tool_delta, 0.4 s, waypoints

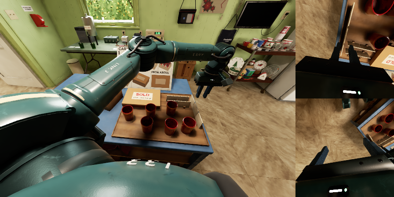R 361 113 69, 0 100 0, -82 0 57, 110. L 278 331 388, 0 100 0, -100 0 8, 26. Base. Head 35 42. Camera 470, 0 67 74, 100 0 0

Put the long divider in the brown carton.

R500500500 L509501587501500500500 B500500500
